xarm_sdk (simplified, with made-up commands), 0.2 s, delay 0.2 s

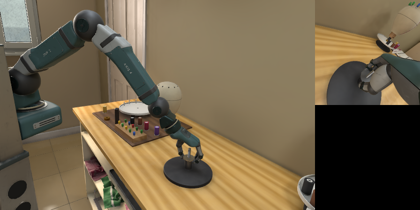R 276 -603 862, 16 2 -99, 9 -100 -1, 30, tips 16 25 124, 25 70 125, 5 69 124. Camera -417 -800 1308, 85 42 -32, 45 -89 3
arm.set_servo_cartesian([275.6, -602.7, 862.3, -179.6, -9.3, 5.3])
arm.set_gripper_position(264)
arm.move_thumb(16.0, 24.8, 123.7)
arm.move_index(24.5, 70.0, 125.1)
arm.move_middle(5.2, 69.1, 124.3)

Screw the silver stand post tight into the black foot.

arm.set_servo_cartesian([273.6, -603.9, 866.4, -179.8, -16.4, -3.8])
arm.set_gripper_position(127)
arm.move_thumb(22.1, 59.4, 109.8)
arm.move_index(21.5, 50.4, 119.2)
arm.move_middle(6.2, 55.2, 119.3)
